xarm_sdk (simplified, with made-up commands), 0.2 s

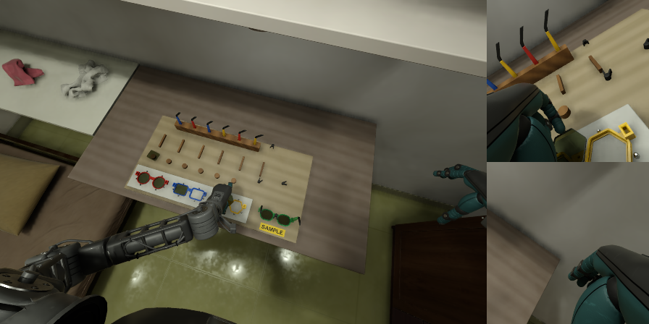R 449 -410 341, 0 0 -100, 100 0 0, 96, tips 15 -12 123, 21 106 124, 4 106 125, -13 107 122. L 333 117 46, 1 -6 -100, -100 -8 -1, 24, tips 16 -20 107, 17 -72 108, 7 -44 64, -10 -42 57. Base. Head 17 69. Camera 213 16 821, 35 11 -93, 30 -96 0
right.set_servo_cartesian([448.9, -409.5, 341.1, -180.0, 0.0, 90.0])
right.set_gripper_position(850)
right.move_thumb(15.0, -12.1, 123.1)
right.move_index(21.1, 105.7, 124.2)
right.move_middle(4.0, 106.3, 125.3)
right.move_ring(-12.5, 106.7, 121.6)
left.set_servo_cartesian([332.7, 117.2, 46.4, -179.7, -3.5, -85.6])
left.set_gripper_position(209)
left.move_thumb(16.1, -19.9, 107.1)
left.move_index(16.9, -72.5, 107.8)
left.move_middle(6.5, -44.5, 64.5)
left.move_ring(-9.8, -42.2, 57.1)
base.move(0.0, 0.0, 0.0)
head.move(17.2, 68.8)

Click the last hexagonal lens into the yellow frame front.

right.set_servo_cartesian([449.0, -409.3, 341.2, -180.0, 0.0, 90.0])
right.move_thumb(14.9, -12.0, 123.1)
left.set_servo_cartesian([322.0, 83.1, 39.8, -180.1, -4.1, -88.6])
left.set_gripper_position(72)
left.move_thumb(16.2, -23.3, 106.3)
left.move_index(16.6, -68.7, 106.1)
left.move_middle(6.5, -44.6, 64.5)
left.move_ring(-9.7, -41.4, 57.8)
